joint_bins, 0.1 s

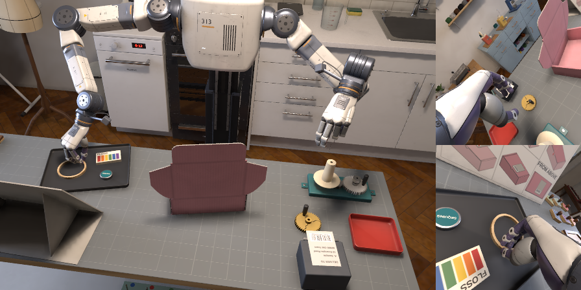R joints 53 83 -94 111 21 -47 96, 437 -468 879, 1 0 -100, 87 -50 0, 1, tips 15 35 124, 25 50 125, 6 53 125, -10 42 56, -22 42 51. L joints 20 51 9 116 67 -90 -4, 501 362 1132, 8 -4 -100, -90 42 -9, 35, tips 16 -22 124, 24 -72 125, 7 -72 125, -10 -40 66, -22 -39 59. Torso joints 802. Base. Camera 1390 142 1802, -77 -8 -63, -13 99 2

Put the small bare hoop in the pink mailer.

129 130 129 130 131 127 125 0 128 128 128 128 128 128 128 128 128 127 130 127 128 128 128 128 128 128 128 128 128 128 92 128 128 128 128 128 128 128 128 128 128 128 128 128 128 128 128 128 128 128
